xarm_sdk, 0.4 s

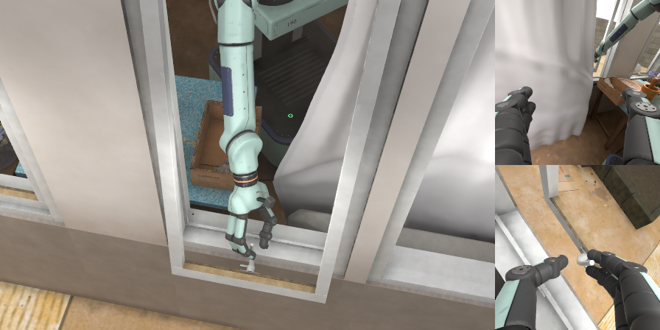R 698 -652 102, 54 -20 -82, 9 -95 28, 32, tips 0 -28 177, 15 26 178, -15 26 178. L 476 32 297, 39 -88 -27, -88 -44 19, 152, tips 0 92 177, 15 -91 178, -15 -91 178. Camera 1337 -1118 1642, -46 32 -83, 55 83 1
right.set_servo_cartesian([698.4, -652.0, 101.8, 160.8, -30.0, 15.0])
right.set_gripper_position(179)
right.move_thumb(0.0, -28.1, 176.7)
right.move_index(15.2, 26.4, 177.8)
right.move_middle(-15.2, 26.4, 177.8)
left.set_servo_cartesian([475.9, 31.7, 297.3, 143.9, -70.8, -28.6])
left.set_gripper_position(850)
left.move_thumb(0.0, 92.1, 176.5)
left.move_index(15.2, -90.6, 178.0)
left.move_middle(-15.2, -90.6, 178.0)

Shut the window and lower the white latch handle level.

right.set_servo_cartesian([701.1, -649.7, 95.6, 160.6, -30.1, 15.1])
right.move_thumb(0.0, -27.6, 176.0)
right.move_index(15.2, 26.8, 177.9)
right.move_middle(-15.2, 26.8, 177.9)
left.set_servo_cartesian([475.8, 31.8, 297.5, 143.9, -70.9, -28.6])
